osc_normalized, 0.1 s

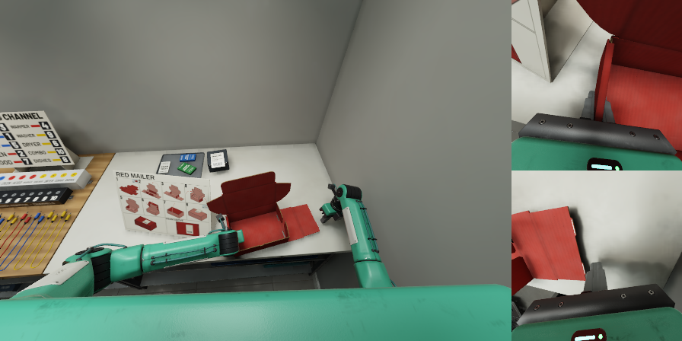R 512 -335 34, -6 23 -97, 26 -94 -24, 0. L 448 101 25, 44 7 -90, 23 -97 4, 9. Base. Head -2 49. Camera 132 -3 851, 65 -2 -76, -3 -100 0

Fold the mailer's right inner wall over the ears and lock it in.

[-0.038, 0.001, -0.006, 0.014, 0.015, -0.028, 1.00, 0.000, 0.001, 0.000, -0.028, 0.002, 0.000, 0.98, 0.000, 0.000, 0.000, 0.000, 0.000]
